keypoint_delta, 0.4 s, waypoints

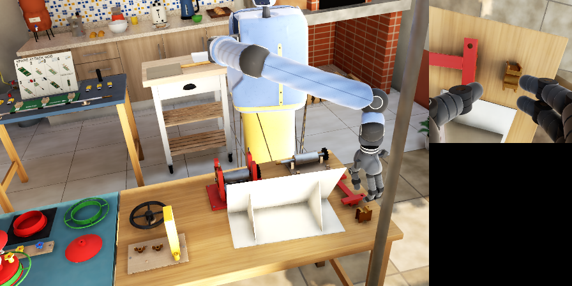R 460 914 1066, 0 100 2, 33 1 -94, 46, tips 0 -34 176, 15 34 178, -15 33 178. Base. Camera 1039, -6 52 85, 99 11 0

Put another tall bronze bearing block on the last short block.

R508510483500500501498499491t500500500i500500500m500500500 B500500500
